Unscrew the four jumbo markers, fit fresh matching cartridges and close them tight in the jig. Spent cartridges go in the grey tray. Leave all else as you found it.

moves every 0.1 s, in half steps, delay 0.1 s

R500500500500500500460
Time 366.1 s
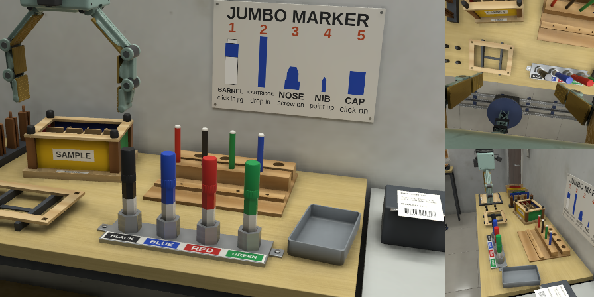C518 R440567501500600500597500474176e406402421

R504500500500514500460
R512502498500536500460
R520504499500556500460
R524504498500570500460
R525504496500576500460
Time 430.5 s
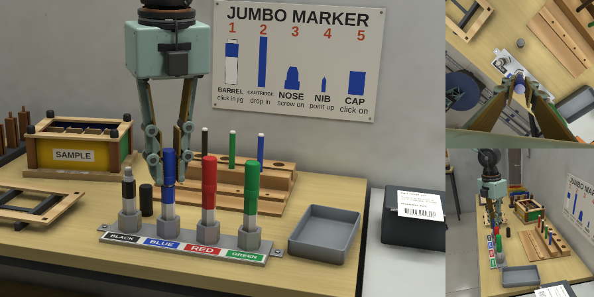C518 R480591493500600500593500536023e434419428

R500500500500468500500
R500500500500436500500
R500500500500422500500
R500500500500422500500
R500500500500422500500
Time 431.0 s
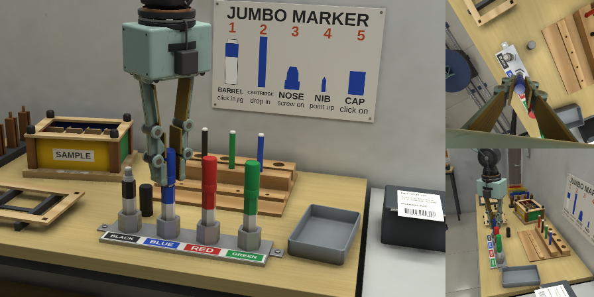C518 R480591493500600500572500570023e434419428

R500500500500420500500
R500500500500420500500
R500500500500420500500
R500500500500420500500
R500500500500420500500
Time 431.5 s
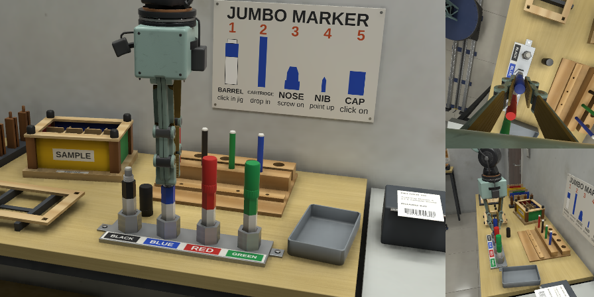C518 R480591493500600500504500600023e434419428

R500500500502420499500
R500500500502420499500
R500500500500434500500
R500496500500464500500
R500494500
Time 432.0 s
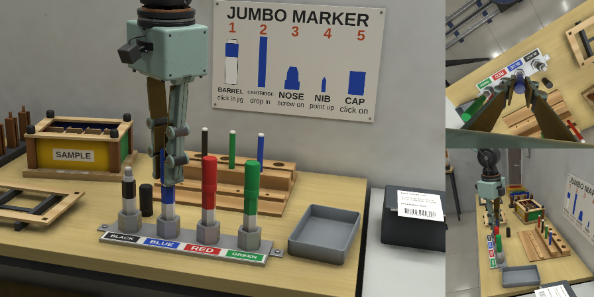C518 R480591493500600500436500577023e434419428

hold
hold
R500484500498522501500
R501466502500544500500
R501456506500558500500
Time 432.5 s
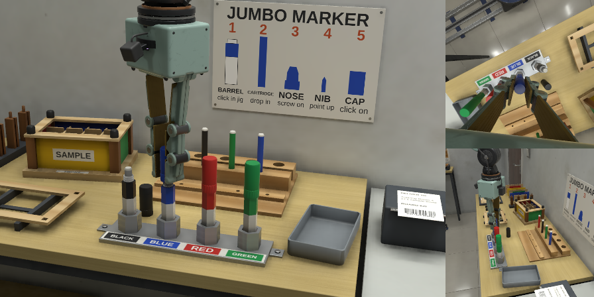C518 R481589493500600500438500578023e434418427

R504460516500568500500
R508474532498574501500
R513488545498574501500
R516502555500574500500
R515508553502574499500
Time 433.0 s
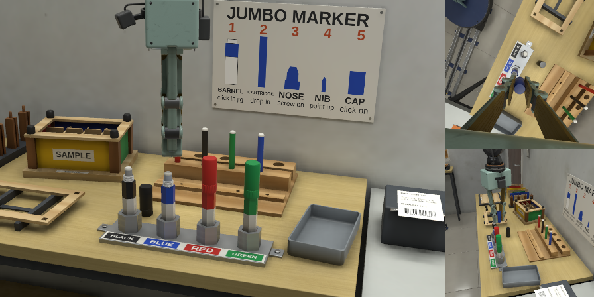C518 R482580499500600499497501600023e432417427

R512516548502574499500
R512526539504574498500
R509538529504572498500
R505548518504574498500
R503562510502574499500
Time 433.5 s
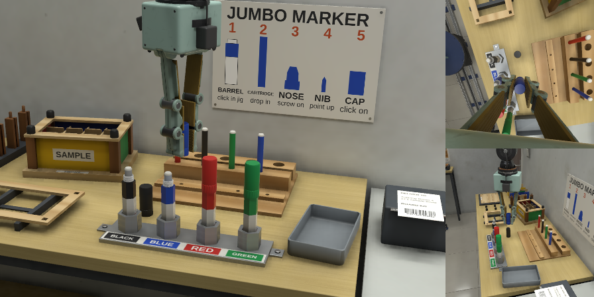C518 R485586511499600499563501578023e435426436

R501570502502574499500
R500572500502574499500
R499570498502574499500
R500568500502570499500
R500564500500564500500
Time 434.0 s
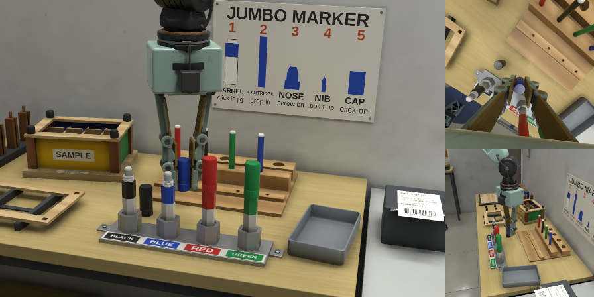C518 R486604512500600500599500517023e440436443

R500548500500550500500
R500536500502536499500
R499522498501524497500
R500516500502516499500
R500508500500508500500
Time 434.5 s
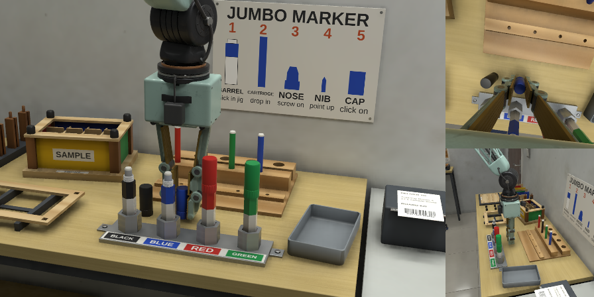C518 R486616512500600500597500474023e443443447

hold
hold
R500502500500500500516
hold
hold
hold
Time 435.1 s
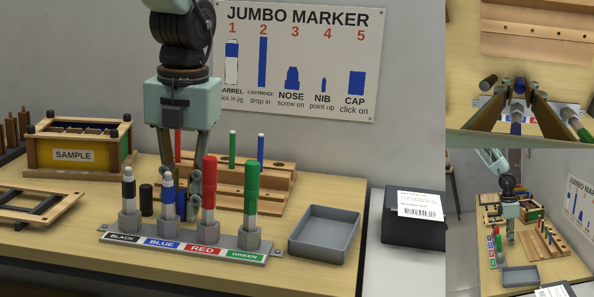C518 R486617512500600500596500470024e443444448

hold
hold
R500494500500504500500
R500476500500522500500
R500454500500544500500
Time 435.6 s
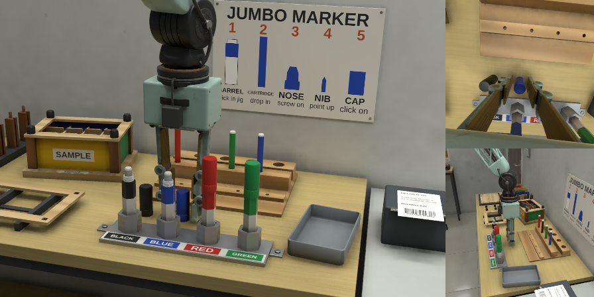C518 R486617512500600500594500467040e443443448

R500434500500564500500
R500424500500576500500
R500420500498580501500
R500420500498580501500
R500422500499580503500
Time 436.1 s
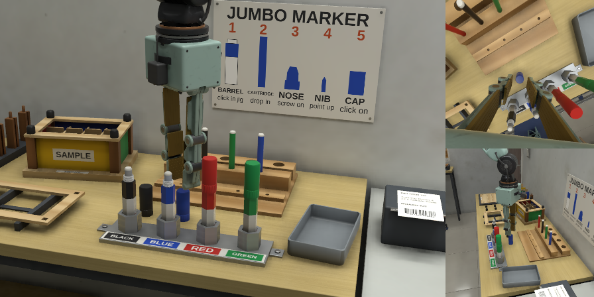C518 R486597512501600500555500416040e438433441

R499422498499580503500
R501426497498580501500
R503430494498580501500
R511440483500582500500
R517454468498580501500
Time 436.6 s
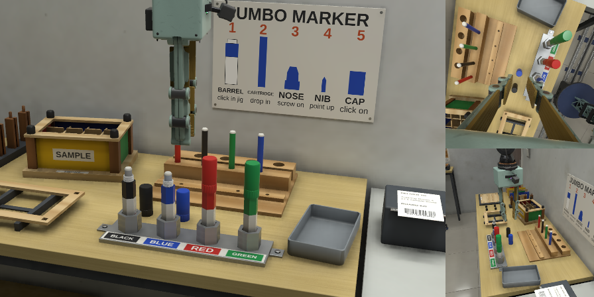C518 R486577511500600500481501402040e434423433

R522470456498580501500
R528484446499580503500
R532492437500580500500
R534498432500580500500
R530512441498580501500
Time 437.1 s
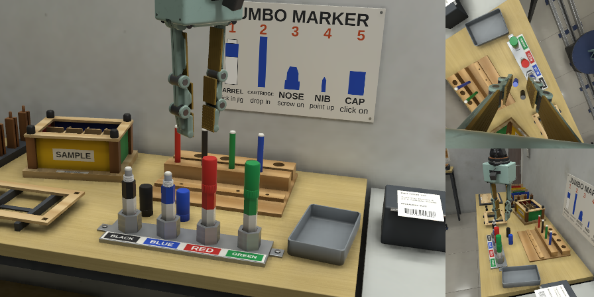C518 R494571497500600501418501443040e435416423

R525528453498578501500
R513550473497578499500
R505566488497578499500
R502572499497574499500
R500566500499566498500
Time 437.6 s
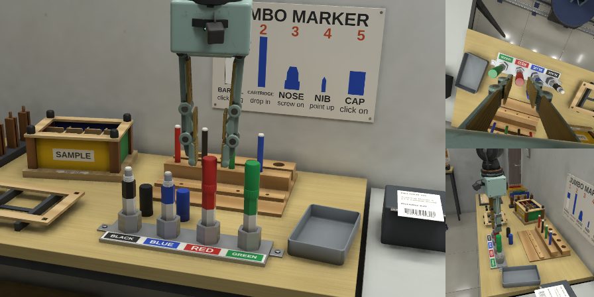C518 R498583488499600500401499515040e441418421

R498546501499548498500
R498530501500530500500
R500512500502514499500
hold
hold
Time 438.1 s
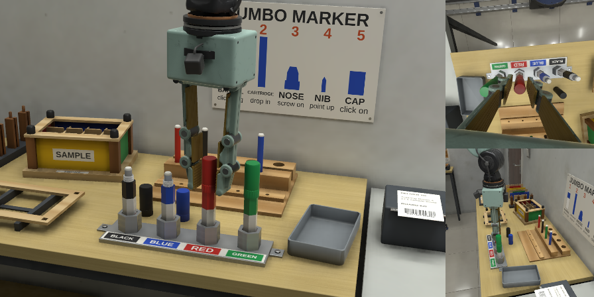C518 R498592488500600500412500547040e445423425

hold
R500500500500500500460
hold
hold
hold
hold
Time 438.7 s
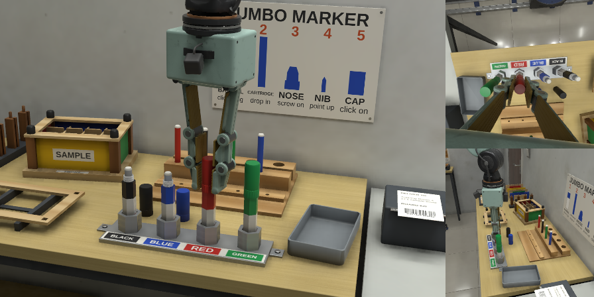C518 R498592488500600500411500546024e445423425

hold
R500500500500494500500
R500500500500466500500
R500500500500434500500
R500500500500420500500
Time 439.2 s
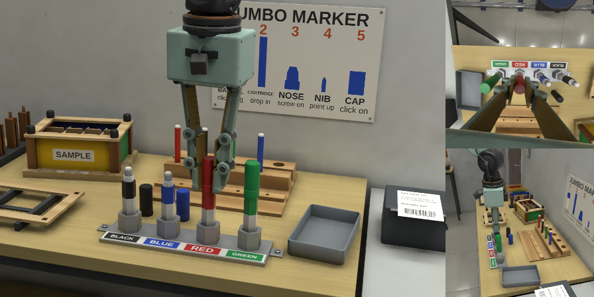C518 R498592488500600500405500530023e445423425

R500500500500418500500
R500500500500420500500
R500500500500420500500
R500500500500420500500
R500500500500420500500
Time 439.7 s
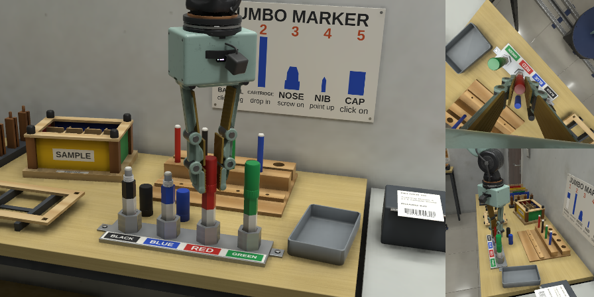C518 R498592488500600500411500454023e445423425

R500500500500420500500
R500500500500420500500
R500500500500420500500
R500500500500418500500
R500500500500420500500
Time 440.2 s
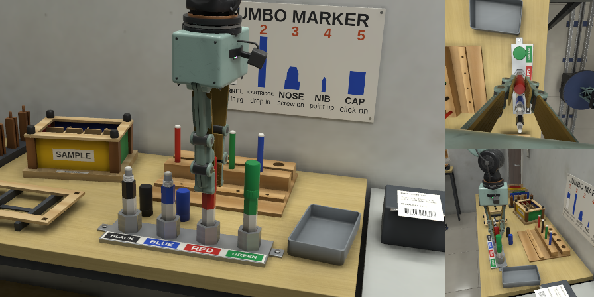C518 R498592488500600500468500405023e445423425

R500500500500420500500
R500500500500420500500
R500500500500420500500
R500500500500420500500
R500500500500420500500
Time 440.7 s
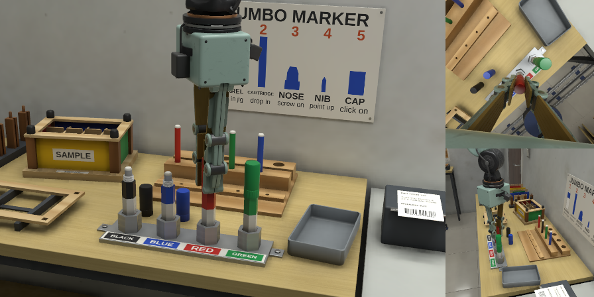C518 R498592488500600500543500410023e445423425

R500500500500420500500
R500500500500420500500
R500500500500418500500
R500500500500420500500
R500500500500420500500
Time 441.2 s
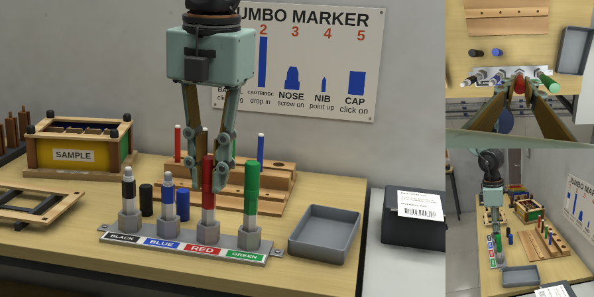C518 R498592488500600500594500466023e444423425

R500500500500420500500
R500500500500418500500
R500500500500420500500
R500500500500420500500
R500500500500420500500
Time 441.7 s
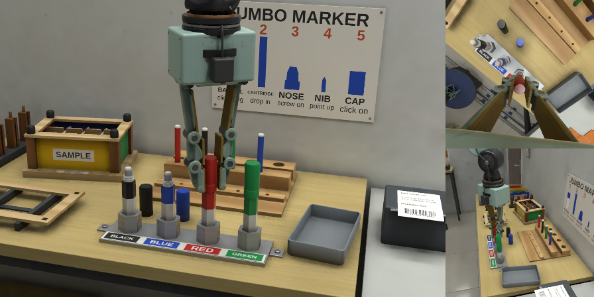C518 R498592488500600500591500541023e444423425

R500500500500420500500
R500500500500420500500
R500500500500420500500
R500500500500420500500
R500500500500420500500
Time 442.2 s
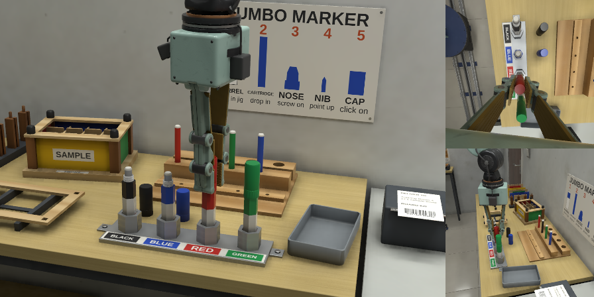C518 R498592488500600500537500593023e444423425

R500500500500420500500
R500500500500418500500
R500500500500420500500
R500500500500420500500
R500500500500430500500
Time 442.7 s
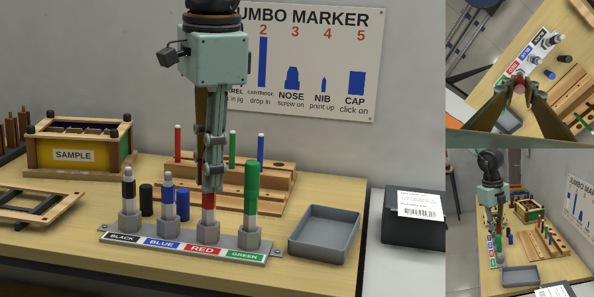C518 R498592488500600500462500592023e444423425

R500500500500460500500
hold
hold
R500500500500500500510
hold
hold
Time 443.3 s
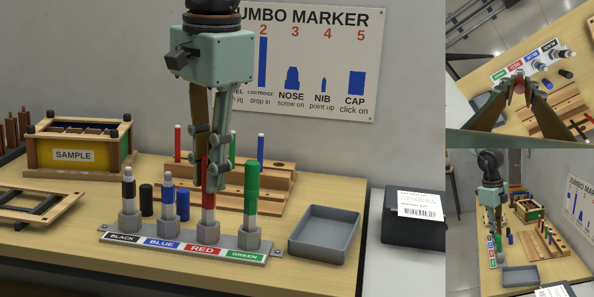C518 R498592488500600500440500580023e444423425

hold
hold
R500500500500524500500
R500500500500558500500
R500500500500578500500
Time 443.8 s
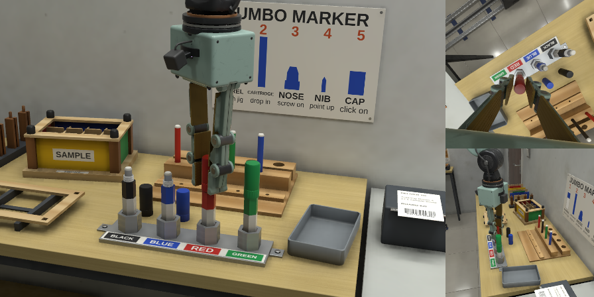C518 R498592488500600500445500584033e444423425

R500500500500582500500
R500500500500580500500
R498500501500580500500
R498500501500580500500
R500500500500580500500
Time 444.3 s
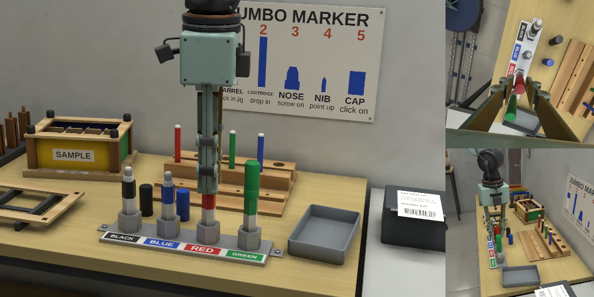C518 R498592488500600500518500598033e444423425

R500500500500580500500
R500500500500580500500
R500500500500580500500
R500500500500580500500
R500500500501580502500
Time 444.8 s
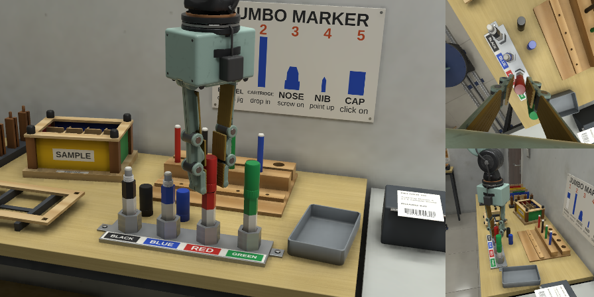C518 R498592488500600500581500558033e444423425

R500500500501580502500
R500502500500582500500
R500502500500582500500
R500500500500580500500
R500498500500580500500
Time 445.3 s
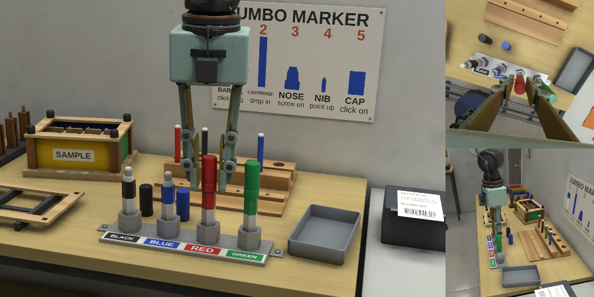C518 R498592488500600500599500484033e444423425

R501500502500580500500
R500500500500580500500
R500500500500580500500
R500500500500580500500
R500500500500580500500
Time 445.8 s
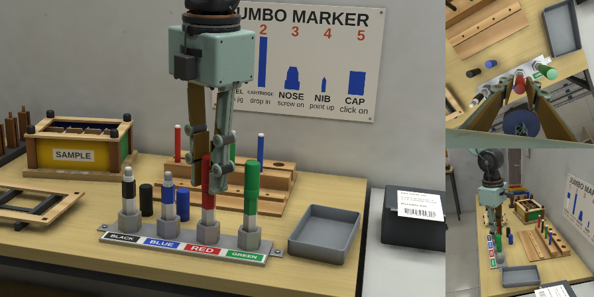C518 R498592488500600500560500420033e444423425

R500500500500580500500
R500500500500580500500
R500500500500580500500
R500500500501580502500
R500500500501580502500
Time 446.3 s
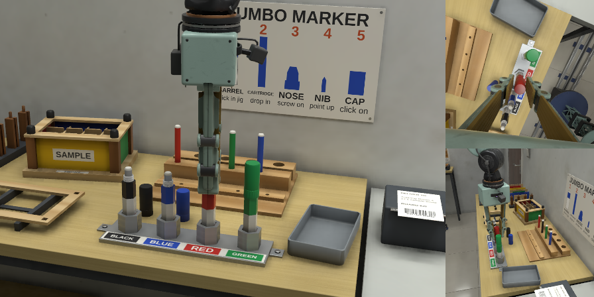C518 R498592488500600500487500401033e444423425

R500502500500582500500
R498500501500582500500
R500500500500580500500
R502500499500580500500
R500500500500580500500
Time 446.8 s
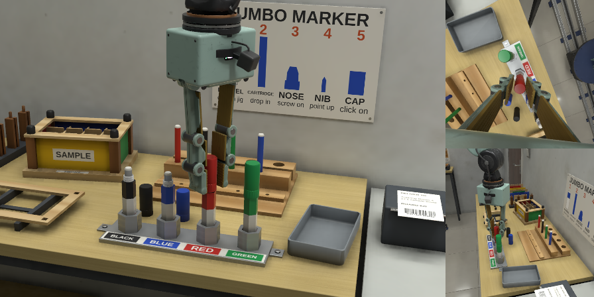C518 R498592488500600500421500438033e445423425

R500500500500580500500
R500500500500580500500
R500500500500580500500
R500500500500580500500
R500500500500578500500
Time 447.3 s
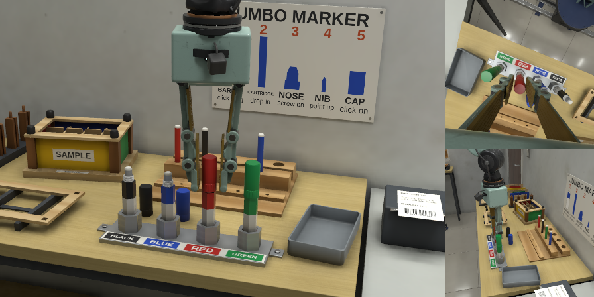C518 R498592488500600500401500510033e445423425

R500500500500550500500
hold
hold
hold
R500500500500500500467
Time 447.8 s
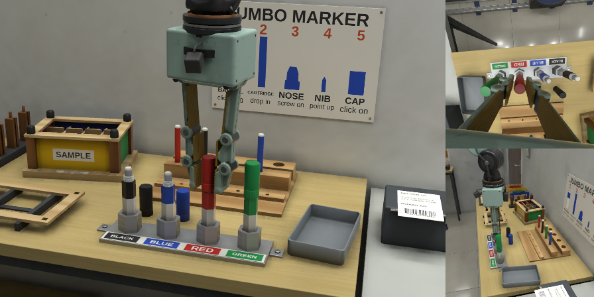C518 R498592488500600500411500546033e445423425

hold
hold
hold
hold
hold
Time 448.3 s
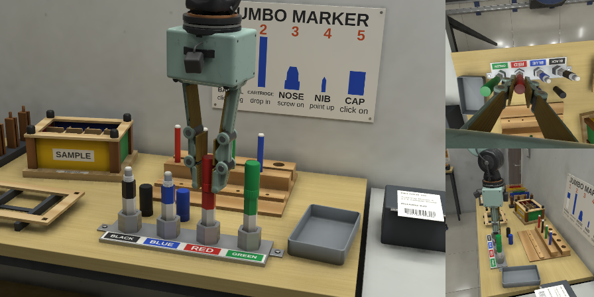C518 R498592488500600500411500546023e445423425

R500500500500484500500
R500500500500452500500
R500500500500428500500
R500500500500420500500
R500500500500420500500
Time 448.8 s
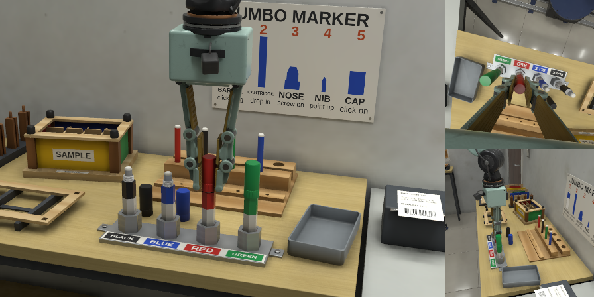C518 R498592488500600500400500508023e445423425

R500500500500420500500
R500500500500420500500
R500500500500420500500
R500500500500420500500
R500500500500418500500
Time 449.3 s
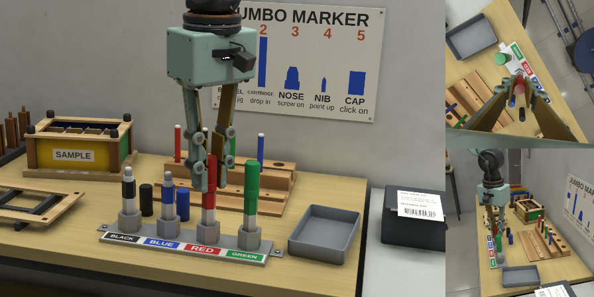C518 R498592488500600500423500437023e445423425

R500500500500420500500
R500500500500420500500
R500500500500420500500
R500500500500420500500
R500500500500420500500
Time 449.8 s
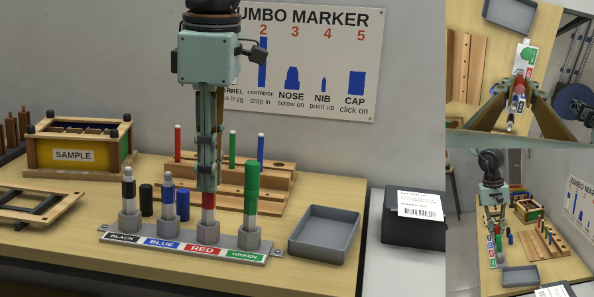C518 R498592488500600500489500401023e444423425

R501500502500420500500
R501500502500420500500
R501500502500418500500
R500500500502418499500
R500500500503420501500
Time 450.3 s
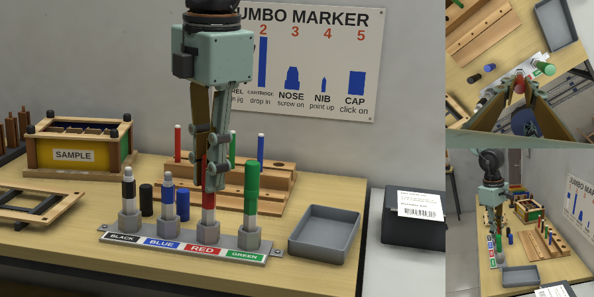C518 R498592488500600499562499421023e444423426

R500500500501420502500
R501500502500420500500
R498500501502420499500
R498500501502420499500
R500500500501418502500
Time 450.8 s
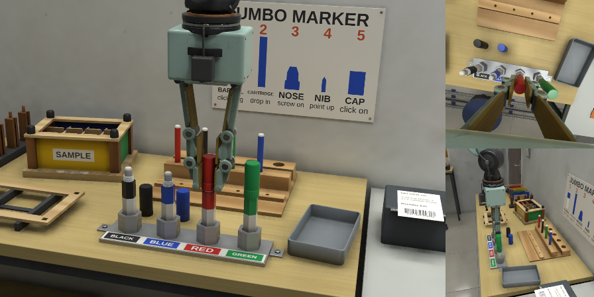C518 R498592488500600500599500486023e444423425

R500500500501418502500
R500500500500420500500
R498500501500420500500
R498500501500420500500
R500500500501420502500
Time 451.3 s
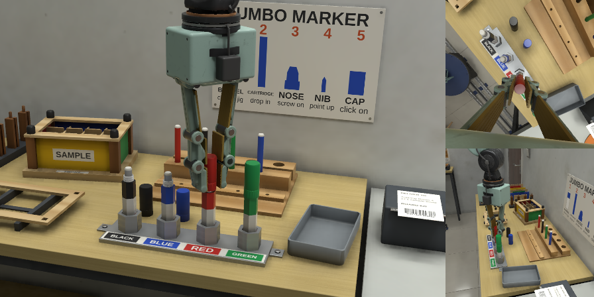C518 R498591488500600500580500559023e444423425

R500500500501420502500
R500500500500420500500
R500500500500420500500
R500500500500420500500
R500500500501418502500
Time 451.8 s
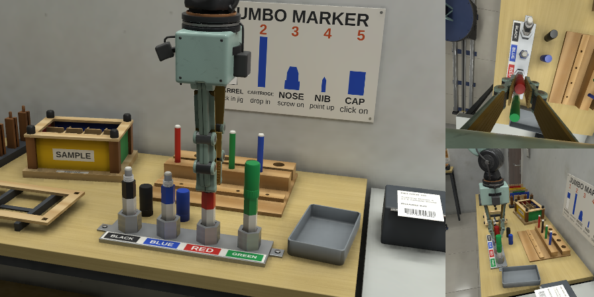C518 R498591488500600500516500599023e444423425

R500500500500418500500
R500500500500420500500
R498500501500420500500
R500500500500440500500
R500500500500474500500
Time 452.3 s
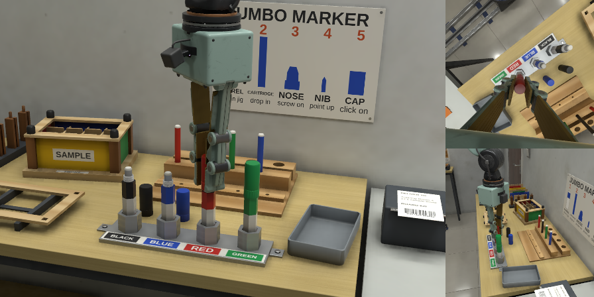C518 R498591489500600500444500583023e444423425

hold
hold
R500500500500500500510
hold
hold
hold
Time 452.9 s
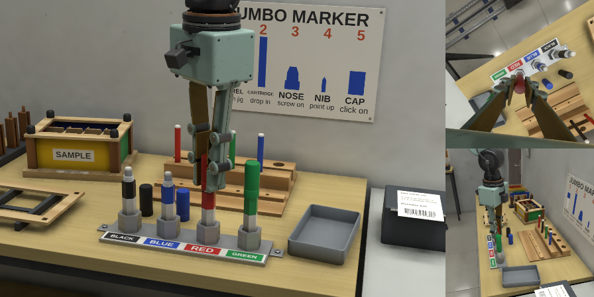C518 R498591489500600500439500580028e444423425

R500500500500508500500
R500500500500538500500
R500500500500568500500
R500500500500580500500
R500500500500580500500
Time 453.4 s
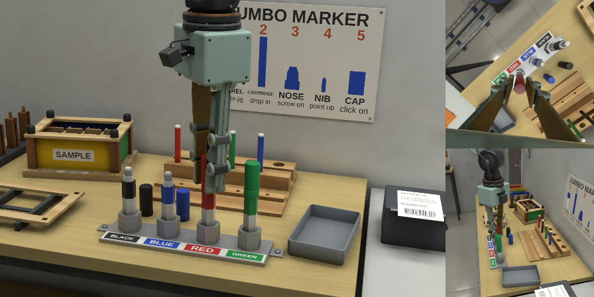C518 R498591488500600500463500593033e444423425

R500500500500582500500
R500500500500582500500
R500500500500580500500
R500500500500578500500
R500500500500580500500
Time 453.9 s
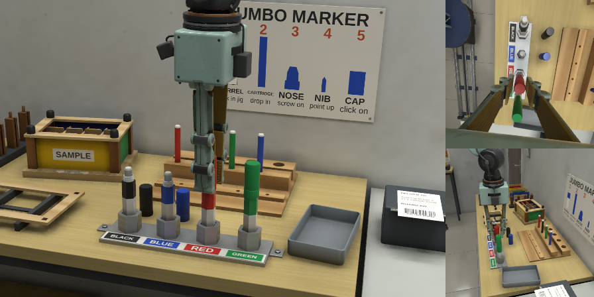C518 R498591488500600500539500592033e444423425

R500500500500582500500
R500500500500580500500
R500500500500580500500
R500500500500580500500
R500500500500580500500
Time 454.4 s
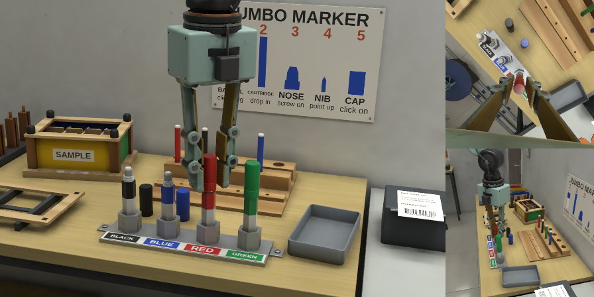C518 R498591488500600500592500539033e444423425

R500500500500580500500
R500500500500580500500
R500500500500580500500
R500500500500580500500
R500500500500582500500
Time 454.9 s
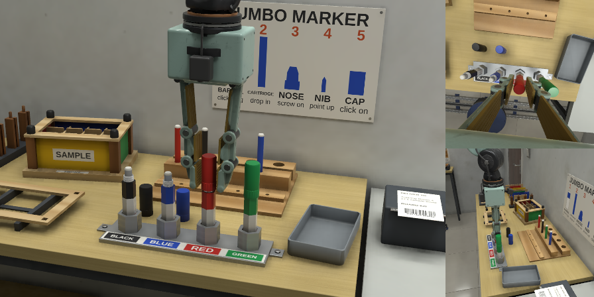C518 R498591488500600500593500464033e444423425

R500500500500582500500
R498500501500580500500
R498500501500580500500
R500500500500580500500
R502500499500580500500
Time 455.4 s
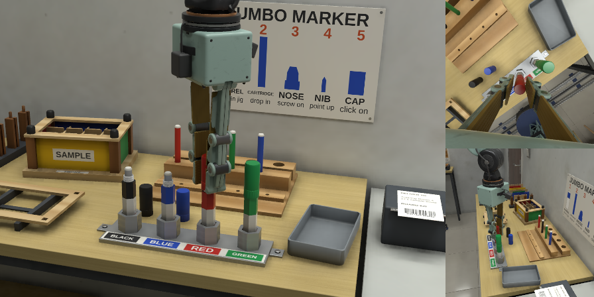C518 R498591489500600500541500409033e444423425

R500500500500580500500
R500500500500580500500
R500500500500580500500
R500500500500580500500
R500500500500580500500
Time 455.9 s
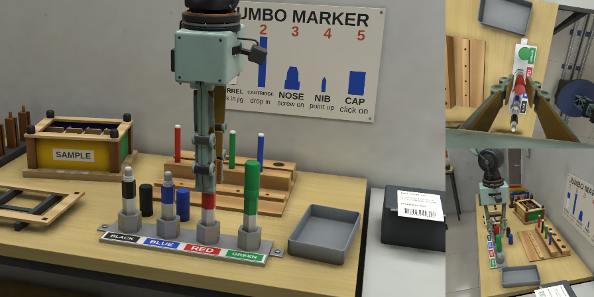C518 R498591488500600500466500406033e444423425

R500500500500580500500
R500500500500580500500
R500500500500580500500
R500500500500580500500
R500500500500582500500
